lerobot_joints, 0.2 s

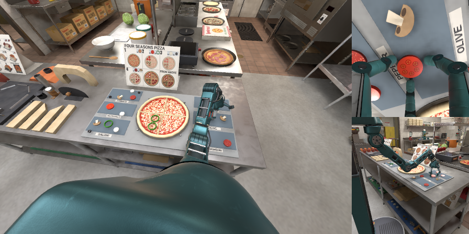R joints -5 39 82 -27 -90 -143, 615 -3 30, 0 0 -100, -77 64 0, 60, tips 0 -39 153, 33 19 152, -33 19 152. Torso joints 626. Base. Head 23 55. Camera 95 28 650, 53 22 -82, 39 -92 0
{"j1.pos": -5.0, "j2.pos": 38.7, "j3.pos": 82.3, "j4.pos": -26.9, "j5.pos": -90.3, "j6.pos": -142.8, "grip.pos": 41, "thumb_x.pos": 0.0, "thumb_y.pos": -38.6, "thumb_z.pos": 153.0, "index_x.pos": 32.9, "index_y.pos": 19.0, "index_z.pos": 152.4, "middle_x.pos": -33.2, "middle_y.pos": 19.2, "middle_z.pos": 152.3, "t1.pos": 625.9, "forward.pos": 0.0, "left.pos": 0.0, "turn_left.pos": 0.0, "pan.pos": 23.0, "tilt.pos": 55.0}

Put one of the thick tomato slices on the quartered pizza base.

{"j1.pos": -5.0, "j2.pos": 38.6, "j3.pos": 81.9, "j4.pos": -26.9, "j5.pos": -89.8, "j6.pos": -142.6, "grip.pos": 36, "thumb_x.pos": 0.0, "thumb_y.pos": -32.6, "thumb_z.pos": 152.0, "index_x.pos": 28.9, "index_y.pos": 17.0, "index_z.pos": 152.3, "middle_x.pos": -29.3, "middle_y.pos": 17.2, "middle_z.pos": 152.2, "t1.pos": 625.6, "forward.pos": 0.0, "left.pos": 0.0, "turn_left.pos": 0.0, "pan.pos": 23.0, "tilt.pos": 55.0}
